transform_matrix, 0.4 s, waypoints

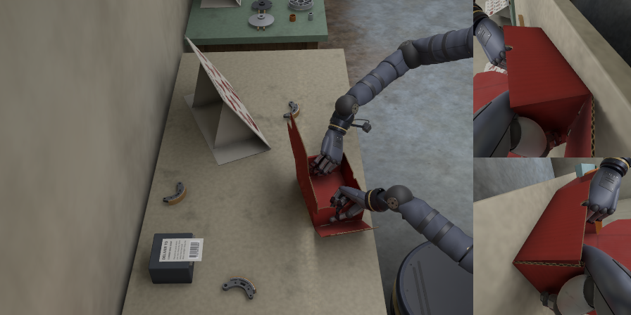R 575 -89 23, 58 8 -81, -15 99 -1, 6, tips 16 34 124, 21 55 124, 5 56 124, -12 59 121, -27 56 109. L 542 109 32, 72 24 -65, -28 96 4, 0, tips 13 -37 124, 23 -51 124, 7 -50 124, -10 -43 56, -22 -42 51. Base. Camera 666 1131 1251, 10 -72 -69, -100 -7 -7
right matrix: -0.803 -0.145 0.578 0.575 -0.123 0.989 0.077 -0.089 -0.583 -0.009 -0.813 0.023; gripper: 0.006; thumb: 0.016 0.034 0.124; index: 0.021 0.055 0.124; middle: 0.005 0.056 0.124; ring: -0.012 0.059 0.121; little: -0.027 0.056 0.109
left matrix: -0.629 -0.285 0.723 0.542 -0.155 0.958 0.242 0.109 -0.762 0.040 -0.647 0.032; gripper: 0.000; thumb: 0.013 -0.037 0.124; index: 0.023 -0.051 0.124; middle: 0.007 -0.050 0.124; ring: -0.010 -0.043 0.056; little: -0.022 -0.042 0.051
base: 0.000 0.000 0.000

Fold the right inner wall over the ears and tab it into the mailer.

right matrix: -0.799 -0.155 0.581 0.575 -0.123 0.988 0.094 -0.090 -0.588 0.004 -0.809 0.022; gripper: 0.000; thumb: 0.016 0.044 0.121; index: 0.021 0.052 0.123; ring: -0.012 0.058 0.121
left matrix: -0.628 -0.284 0.724 0.543 -0.155 0.958 0.242 0.108 -0.762 0.039 -0.646 0.032; thumb: 0.017 -0.057 0.116; index: 0.022 -0.045 0.121; middle: 0.005 -0.041 0.120; ring: -0.011 -0.043 0.056; little: -0.021 -0.042 0.051
